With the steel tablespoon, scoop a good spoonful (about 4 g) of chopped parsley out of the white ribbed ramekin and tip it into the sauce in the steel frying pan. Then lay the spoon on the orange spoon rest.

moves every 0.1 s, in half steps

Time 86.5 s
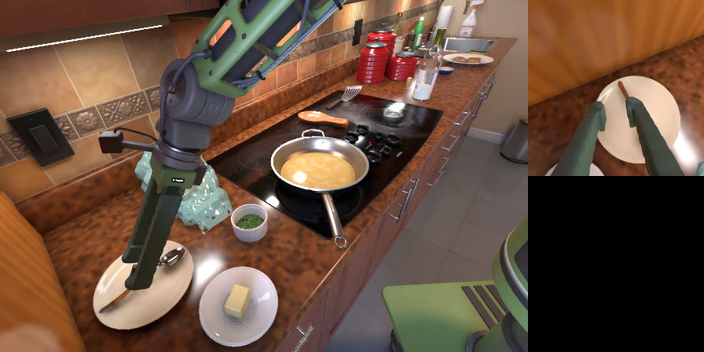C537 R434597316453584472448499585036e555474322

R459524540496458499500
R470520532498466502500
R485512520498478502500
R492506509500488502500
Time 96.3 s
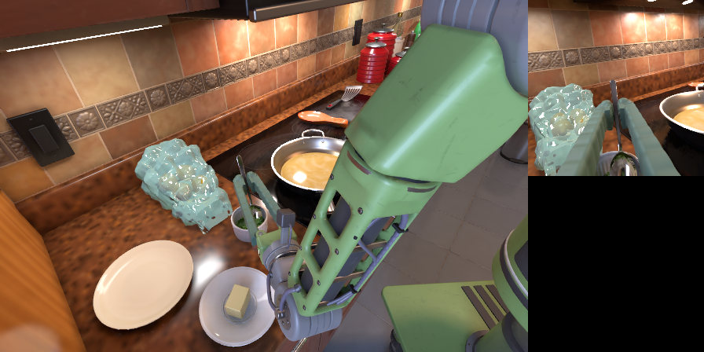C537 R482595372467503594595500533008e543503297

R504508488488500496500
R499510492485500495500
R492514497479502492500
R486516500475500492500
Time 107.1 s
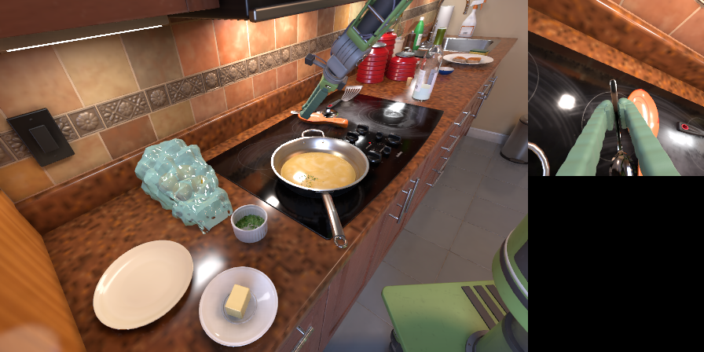C537 R534600484471576558539454580008e594468378

R508506576472494544500
R500500585474498544500
R495500590475502542500
R494504584478506537500
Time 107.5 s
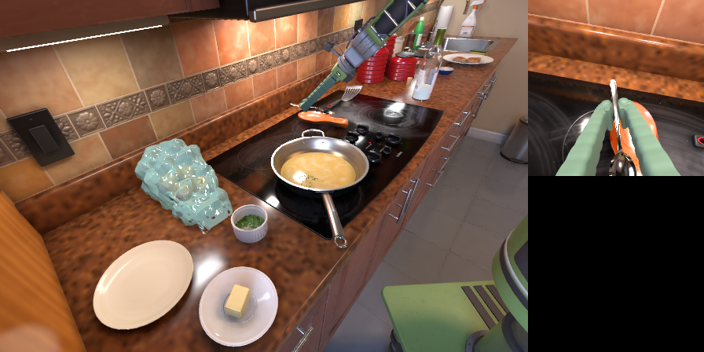C537 R535601502447574542549486586008e608481393

R496508572483508530500
R497510552488508520500
R497510530494506511500
R498508514497504506500
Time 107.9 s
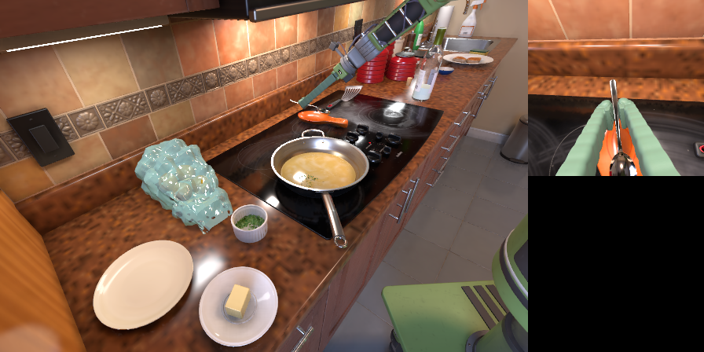C537 R535603512440570538553500585008e612496401

hold
hold
hold
hold
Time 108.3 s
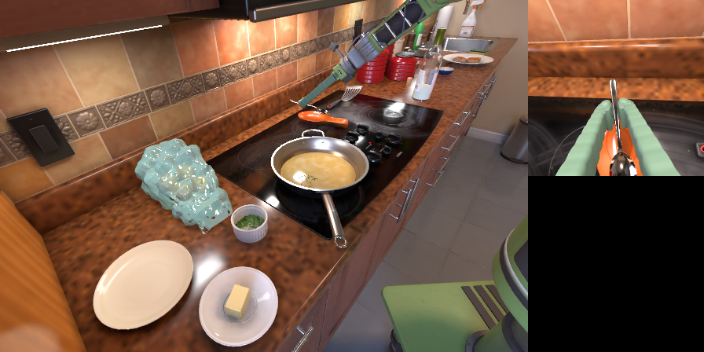C537 R535603512439570538554501584008e612497401

hold
hold
R498500500
hold
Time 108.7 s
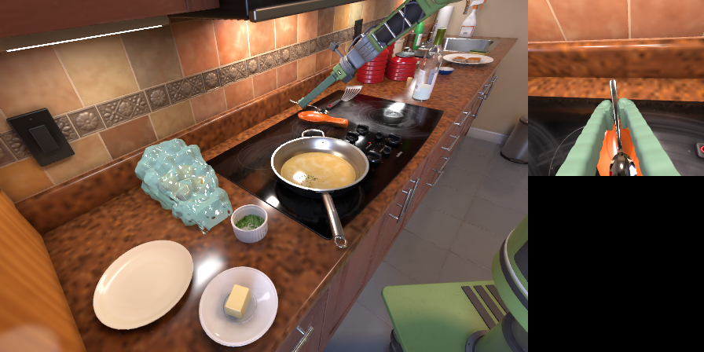C537 R535603512439570538554501584008e612497401

hold
hold
R498506500
R496512501502498498500
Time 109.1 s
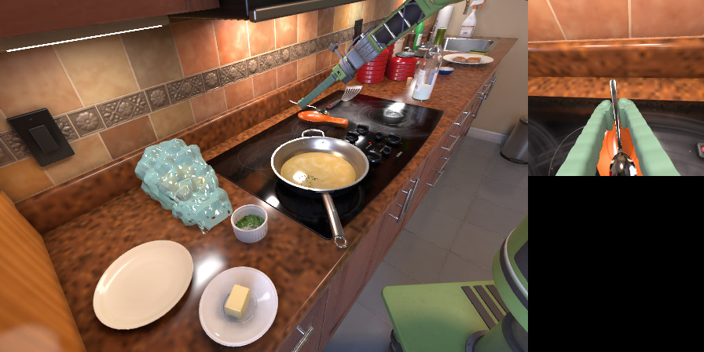C537 R535604512440570538554501584008e612497401

R491520503502496498500
R491526503502496498500
R493524503
R496518501
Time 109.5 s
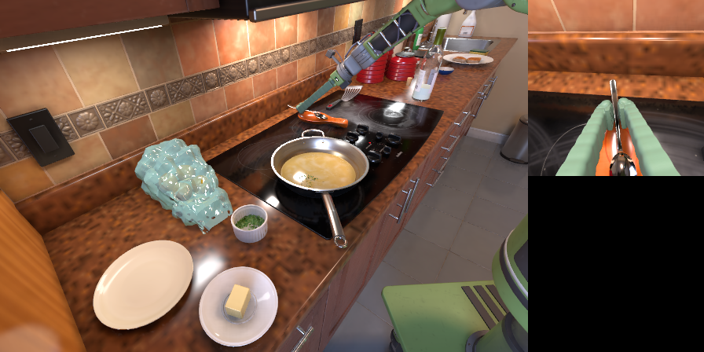C537 R533609512439570537552499586008e611503402

R498508500
R500506500
hold
R502502500500498500500
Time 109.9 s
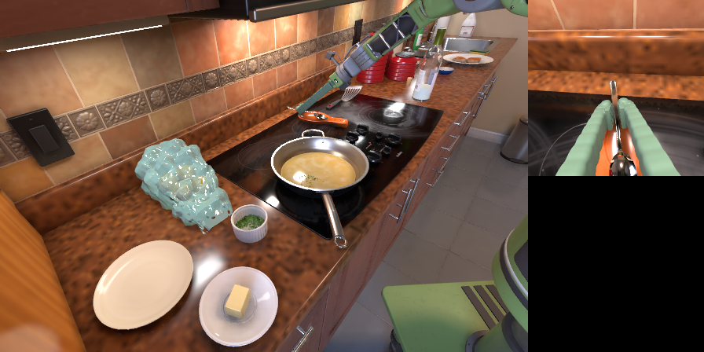C537 R533610512439570538552499586008e611504402

hold
hold
hold
hold
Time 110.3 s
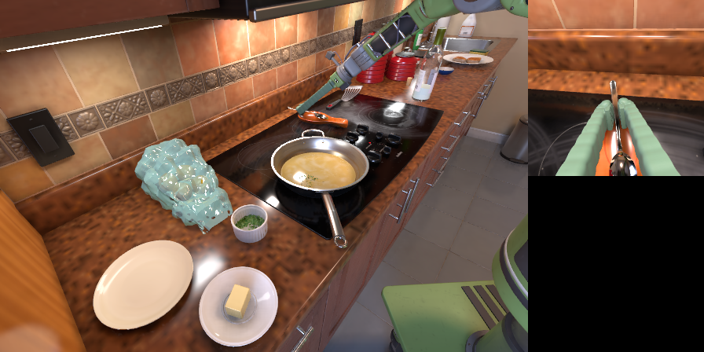C537 R533610512439570537551499586008e611504403

hold
hold
hold
R500500502500500500512
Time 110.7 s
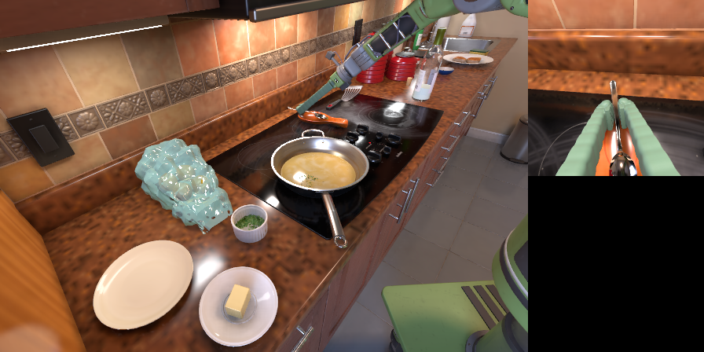C537 R533610512439570537551499586008e611504403

hold
hold
hold
hold
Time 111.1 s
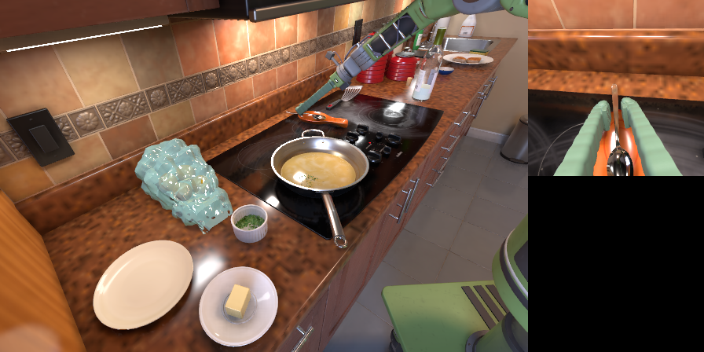C537 R533610513439570537551499586020e611504403

hold
hold
hold
hold
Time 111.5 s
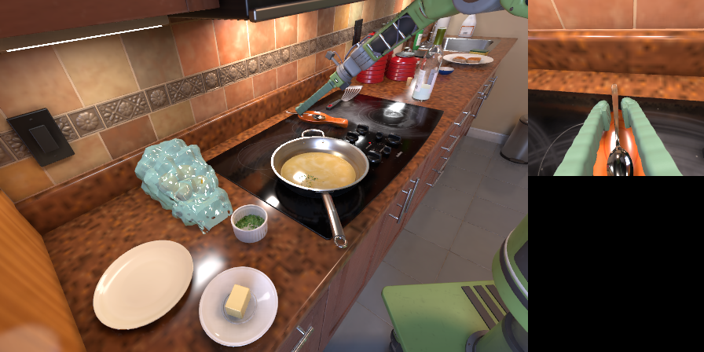C537 R533610513439570537551499586020e611504403

R502494498500500500521
R505486497
R514476490
R525468484
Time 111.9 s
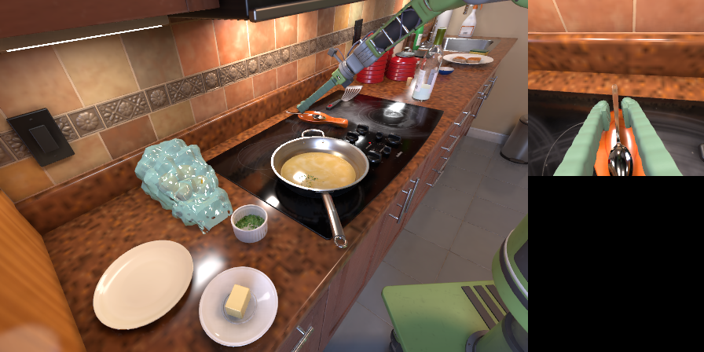C537 R535606511439570537551498586023e612500402

R543462475
R557462465
R563464460498500500500
R562466460
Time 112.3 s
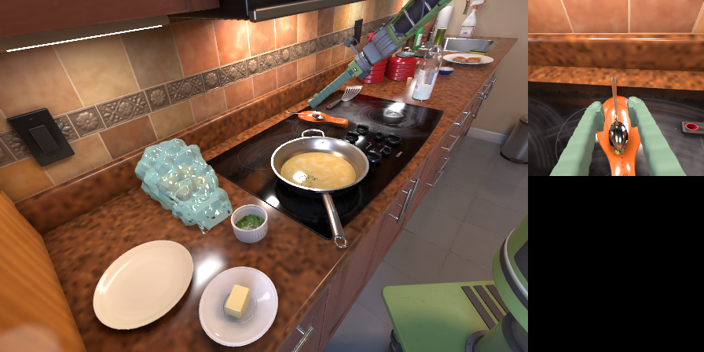C537 R548598504439570538552498586041e618484398

R548476469
R530486481
R512496492
hold
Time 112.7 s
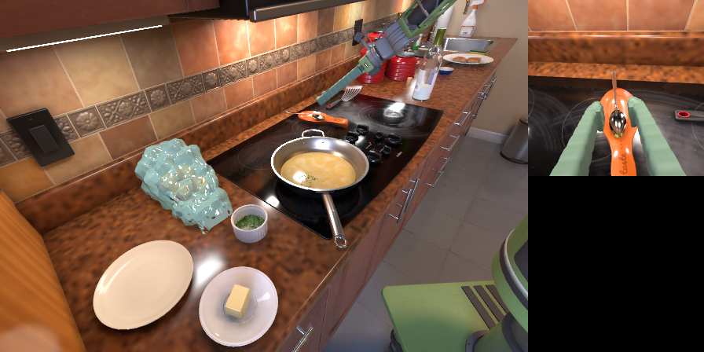C537 R553595500439570537551499586041e622477396

hold
R500500500
hold
hold
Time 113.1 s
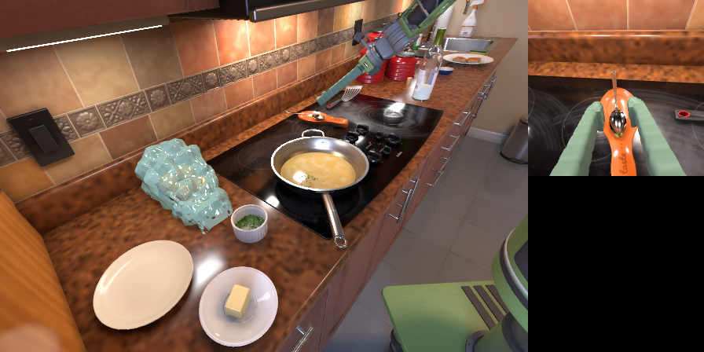C537 R553595500439570537551499586041e622477396

hold
hold
hold
hold
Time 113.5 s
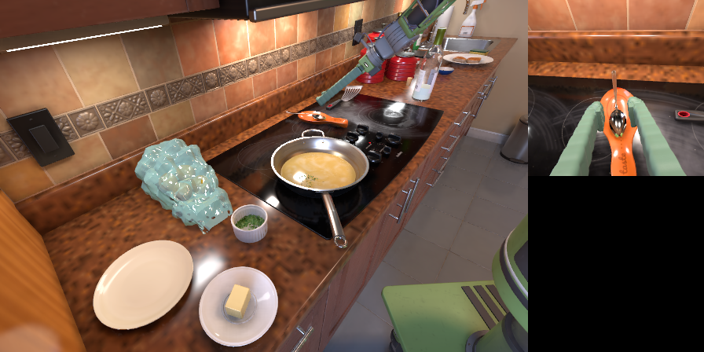C537 R553595500439570537551499586041e622477396

hold
hold
hold
hold
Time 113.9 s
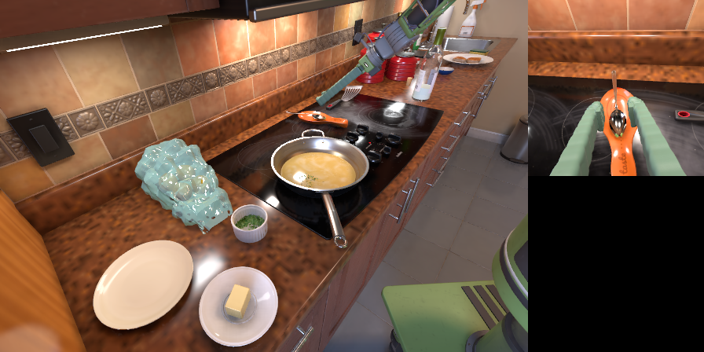C537 R553595500439570537551499586041e622477396

done
